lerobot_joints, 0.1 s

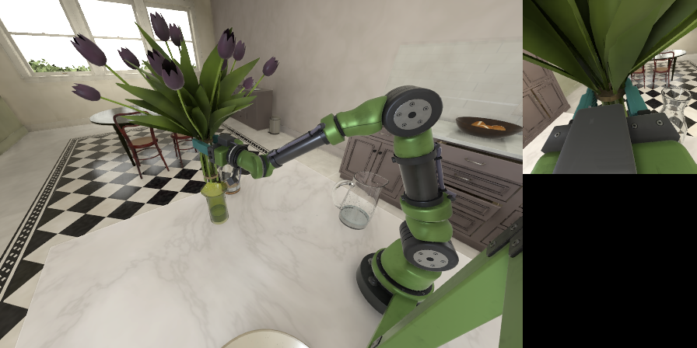R joints -23 22 6 105 32 -53 -3, 566 253 1264, 96 28 10, 28 -96 0, 50. Camera 49 444 1481, 64 -53 -55, -64 -77 0
{"j1.pos": -23.2, "j2.pos": 22.2, "j3.pos": 6.2, "j4.pos": 105.2, "j5.pos": 31.8, "j6.pos": -52.6, "j7.pos": -2.8, "grip.pos": 54}

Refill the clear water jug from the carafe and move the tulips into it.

{"j1.pos": -22.9, "j2.pos": 17.4, "j3.pos": 5.9, "j4.pos": 103.8, "j5.pos": 30.7, "j6.pos": -47.5, "j7.pos": -4.8, "grip.pos": 47}
